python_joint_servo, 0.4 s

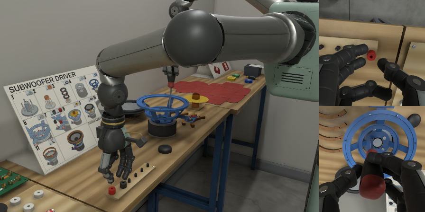R joints 123 15 -111 103 -69 25 78, 503 -26 1113, 7 2 -100, -19 98 1, 26, tips 0 -23 145, 23 2 141, 0 21 146, -23 4 144. L joints 110 75 -126 106 -73 0 29, 431 465 922, -1 0 -100, 1 100 0, 18, tips 0 18 145, 23 -15 147, 0 -17 146, -23 20 108. Torso joints 784. Base. Camera -15 1076 1380, 43 -84 -32, -88 -47 3
right.servo_j([2.155, 0.257, -1.934, 1.803, -1.210, 0.434, 1.353])
right.gripper.move(0.026)
right.move_thumb(0.000, -0.023, 0.145)
right.move_index(0.023, 0.002, 0.141)
right.move_middle(0.000, 0.021, 0.146)
right.move_ring(-0.023, 0.004, 0.144)
left.servo_j([1.912, 1.314, -2.196, 1.851, -1.275, 0.001, 0.498])
left.gripper.move(0.018)
left.move_thumb(0.000, 0.018, 0.145)
left.move_index(0.023, -0.015, 0.147)
left.move_middle(0.000, -0.017, 0.146)
left.move_ring(-0.023, 0.020, 0.108)
torso.move(0.784)
base.move(0.000, 0.000, 0.000)

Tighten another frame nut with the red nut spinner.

right.servo_j([2.181, 0.190, -1.970, 1.765, -1.227, 0.475, 2.270])
right.gripper.move(0.011)
right.move_thumb(0.000, -0.013, 0.142)
right.move_index(0.023, 0.003, 0.141)
right.move_middle(0.000, 0.011, 0.142)
right.move_ring(-0.023, 0.001, 0.143)
left.servo_j([1.910, 1.313, -2.197, 1.851, -1.273, 0.001, 0.498])
left.move_index(0.023, -0.014, 0.147)
left.move_middle(0.000, -0.018, 0.146)
